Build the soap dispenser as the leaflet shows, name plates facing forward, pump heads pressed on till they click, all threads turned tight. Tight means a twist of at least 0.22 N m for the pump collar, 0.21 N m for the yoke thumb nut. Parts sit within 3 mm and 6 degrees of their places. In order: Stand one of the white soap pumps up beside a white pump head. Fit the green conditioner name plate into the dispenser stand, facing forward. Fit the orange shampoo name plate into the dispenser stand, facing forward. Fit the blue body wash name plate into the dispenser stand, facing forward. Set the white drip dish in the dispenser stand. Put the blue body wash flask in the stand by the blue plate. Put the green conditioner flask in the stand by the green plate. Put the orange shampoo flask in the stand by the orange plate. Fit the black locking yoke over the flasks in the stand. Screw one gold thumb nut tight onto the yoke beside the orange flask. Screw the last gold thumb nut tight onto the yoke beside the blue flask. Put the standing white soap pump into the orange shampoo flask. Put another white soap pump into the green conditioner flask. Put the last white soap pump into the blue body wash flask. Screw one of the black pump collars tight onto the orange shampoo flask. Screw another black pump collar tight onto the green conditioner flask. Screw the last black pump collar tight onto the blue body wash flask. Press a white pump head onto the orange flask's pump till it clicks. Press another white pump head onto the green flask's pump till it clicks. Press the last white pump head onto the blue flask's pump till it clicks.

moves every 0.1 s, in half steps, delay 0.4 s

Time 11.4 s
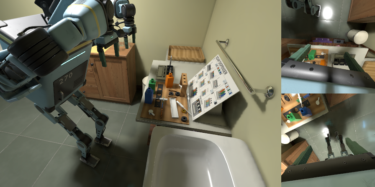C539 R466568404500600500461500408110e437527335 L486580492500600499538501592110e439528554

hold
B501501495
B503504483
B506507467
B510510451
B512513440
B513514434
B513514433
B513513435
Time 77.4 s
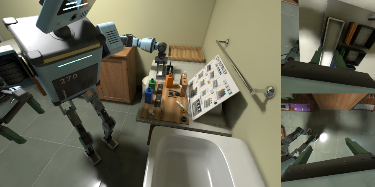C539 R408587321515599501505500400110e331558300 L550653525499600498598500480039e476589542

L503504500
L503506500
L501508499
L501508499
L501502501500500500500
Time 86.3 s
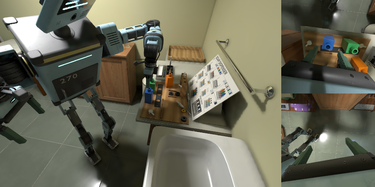C539 R408587321515599501505500400110e331558300 L518617423499600499532501595065e526554499

L500534500
L500546497501500499500
L499554499
L499554499
L500548500
L500540500
L499526501
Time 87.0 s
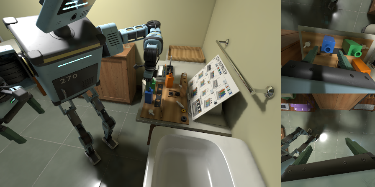C539 R408587321515599501505500400110e331558300 L518626423500600500532500595065e527556497

L500512500
L500506500
hold
hold
L500498500500500500478
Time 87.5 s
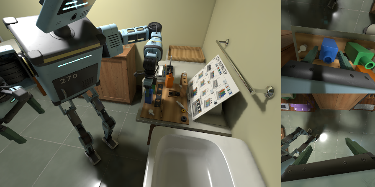C539 R408587321515599501505500400110e331558300 L518636423500600500532500595065e528558495

hold
hold
hold
hold
hold
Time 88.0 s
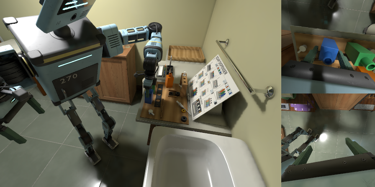C539 R408587321515599501505500400110e331558300 L518637423500600500532500595051e528558495

L500498500
L500492500
L503474506
L507454513e489496526
L516426524e481498540
L523408533
L528394540501500499500
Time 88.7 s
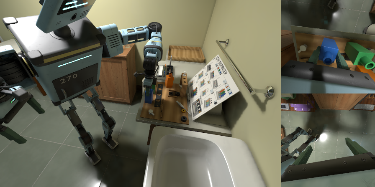C539 R408587321515599501505500400110e331558300 L518634423500600500532500595047e528558496

L529392545
L531390543
L531394543
L534404549
L538422559501498499500
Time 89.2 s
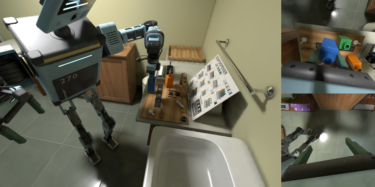C539 R408587321515599501505500400110e331558300 L524609433500600500532500595047e521556509

L547460572501496499500
L554494585501494499500
L562518595
L565530598501494499500
L565534600501494499500e463544536
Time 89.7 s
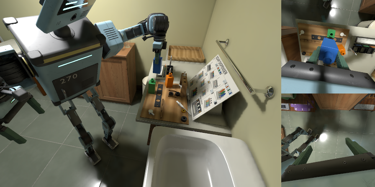C539 R408587321515599501505500400110e331558300 L533587448500600499531500595047e516558518

L563536602501494499500e463530533
L565536603501494499500e467526526
L566534602501494499500
L565536598501494499500
L560542593
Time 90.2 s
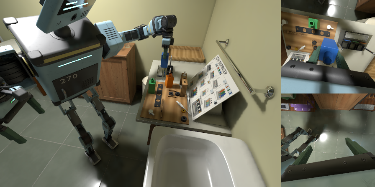C539 R408587321515599501505500400110e331558300 L550595475500600499526501597047e505571529

L548552574501496499500
L534564552
L519576526
L507582510e485506510
L501578501
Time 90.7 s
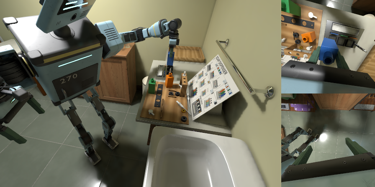C539 R408587321515599501505500400110e331558300 L565606500499600499522502598047e500576532

L500568500
L500544500
L500524500
L500508500
hold
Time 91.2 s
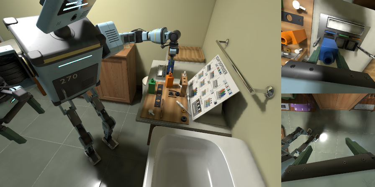C539 R408586321515599501505500400110e331558300 L567626503500600500521500598047e497578534

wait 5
L501500499
hold
hold
hold
hold
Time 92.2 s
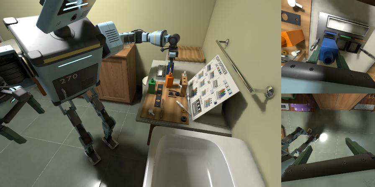C539 R408587321515599501505500400110e331558300 L567630503500600500521500598047e497578534

L499504501500498500500
L499508501
L499510501
L500510500
L500512500
L500510500
L500510500
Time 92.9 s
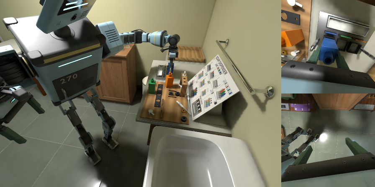C539 R408587321515599501505500400110e331558300 L567631504500600500520500598047e497578534

L500512500
L500512500
L500510500
L500510500
L500510500
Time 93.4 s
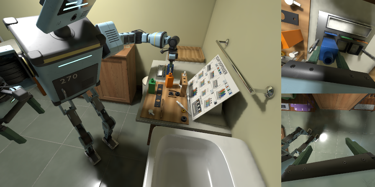C539 R408587321515599501505500400110e331558300 L567634504500600500520500598047e497579534

L500510500
hold
L500504500
hold
hold
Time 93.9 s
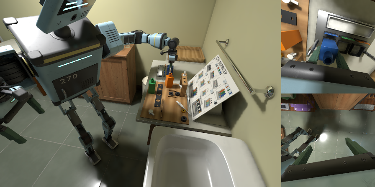C539 R408587321515599501505500400110e331558300 L567637504500600500520500598047e497579534

L500500500
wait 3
L500500500500500500510
L500500500500500500509
hold
hold
L496500502
L486502503
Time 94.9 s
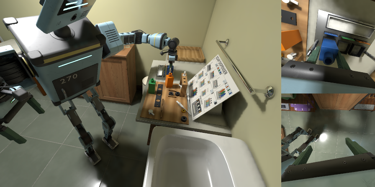C539 R408587321515599501505500400110e331558300 L567637504500600500520500598057e497579534

L468504508
L445506517
L436512527
L437526537
L449540539
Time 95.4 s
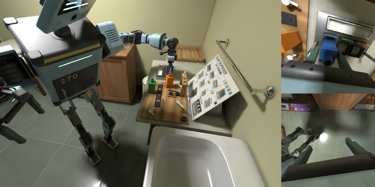C539 R408587321515599501505500400110e331558300 L563637504500600500520500598056e494581536

L465548533e456512514
L479548522
L490542510
L497532503
L501520501
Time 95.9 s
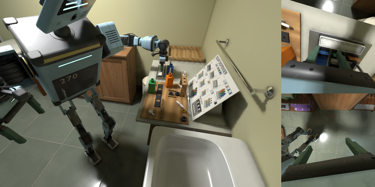C539 R408586321515599501505500400110e331558300 L549645513500600500520500598056e478588542

L500510500
L500504500
hold
hold
hold
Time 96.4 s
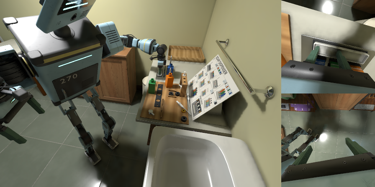C539 R408587321515599501505500400110e331558300 L548653514500600500520500598056e477589542

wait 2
L498500496
L498500493
L498500493
L498500493
L498500493
L498500496
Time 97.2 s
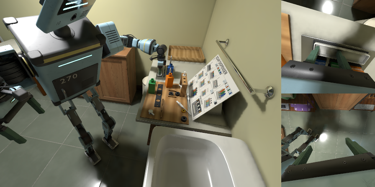C539 R408587321515599501505500400110e331558300 L547653514500600500520500598056e477589542

L498500496
hold
L500500500
hold
hold
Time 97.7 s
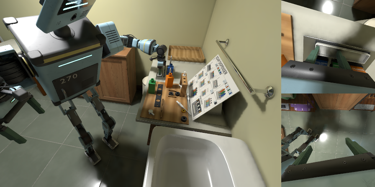C539 R408586321515599501505500400110e331558300 L547653513500600500520500598056e477589542

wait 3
L500496500
L500492503
L500476503
L499458499
L494434483
L488414466
L485398455
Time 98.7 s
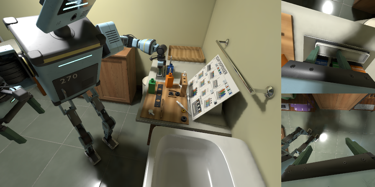C539 R408587321515599501505500400110e331558300 L547652513500600500520500598056e476589542

L482394447e521470501
L477410434e530452501
L473432421501500501503e538456495
L467462405e542472488
L461486391499500501506e549478480
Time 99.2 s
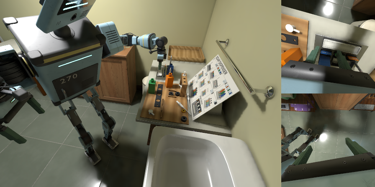C539 R408587321515599501505500400110e331558300 L544629505500600500520500598056e479585542

L459498384
L458504382499502501500
L458504382
L459508386499500501504
L468510409
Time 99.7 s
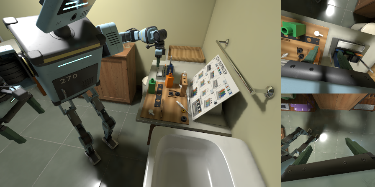C539 R408587321515599501505500400110e331558300 L536616480500600501520499598062e492576538

L476512433
L486510465
L494508486
hold
hold
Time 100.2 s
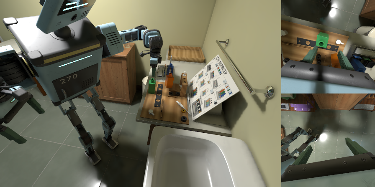C539 R408587321515599501505500400110e331558300 L526618452500600501521499598066e510567525

hold
hold
hold
L500506500
L500516500500502500500
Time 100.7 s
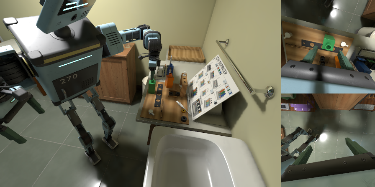C539 R408587321515599501505500400110e331558300 L525619449500600501521499598066e511566524

L500532500
L500544503
L500550503
L499550501
L499544499
L499538499
L500524500
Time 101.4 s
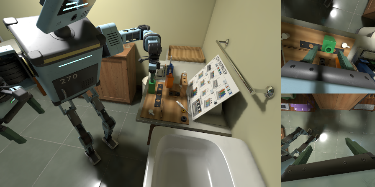C539 R408587321515599501505500400110e331558300 L525627449500600501521499598066e511567524

L500512500
L500504500
hold
L500500500499500501476
hold
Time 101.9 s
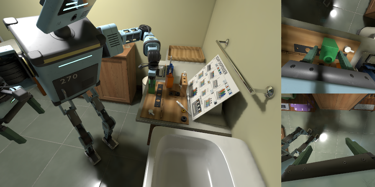C539 R408587321515599501505500400110e331558300 L525637449500600501521499598066e512567523

hold
hold
hold
hold
L500496500
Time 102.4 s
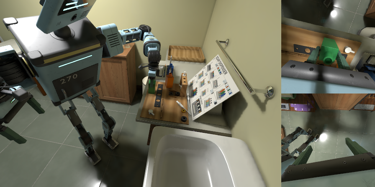C539 R408587321515599501505500400110e331558300 L525637449500600500521500598048e512567523

L501490501
L504474504
L509456511
L516432524501500499500
L525412535e475506526
L532408547e474504525
L540414557
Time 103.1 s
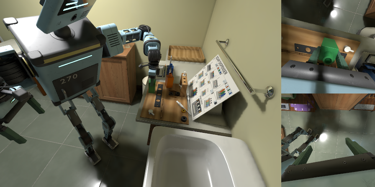C539 R408587321515599501505500400110e331558300 L526633450500600500522500598047e510568525

L548434571
L559454584
L563470593501498499500
L567478597
L567480600e479506513
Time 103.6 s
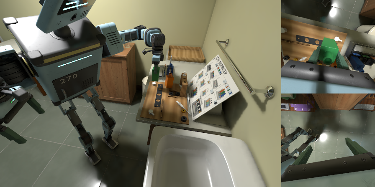C539 R408587321515599501505500400110e331558300 L534610462500600500522500598047e502571531

L567482600e490496507
L567482600e496492504
L569484602e501484501
L569482599e510480496
L566490593504498498500e518482490
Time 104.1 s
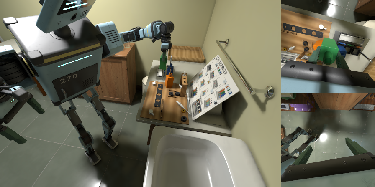C539 R408586321515599501505500400110e330558300 L550603488500600499521501598047e496574536

L553506575
L538528556
L522556532501500499500
L510576512
L503584503
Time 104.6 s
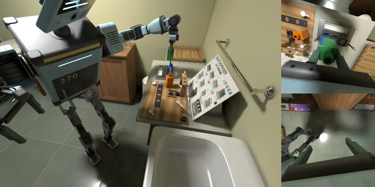C539 R408587321515599501505500400110e331558300 L567599514499600499520501598047e499570534

L500584500
L500576500
L500564500
L499542501
L499520501
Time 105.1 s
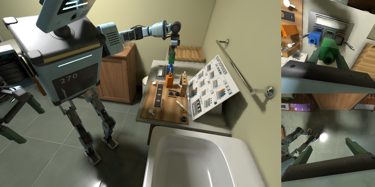C539 R408587321515599501505500400110e331558300 L571617520500600500520500598047e497573535

L500508500
hold
hold
hold
hold
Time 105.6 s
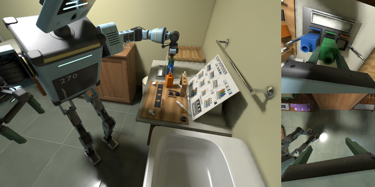C539 R408587321515599501505500400110e331558300 L571630520500600500520500598047e496574536

L500502500
L499504501
L499506501
L499510501
L499512501499500501500
L500512500
L501510499
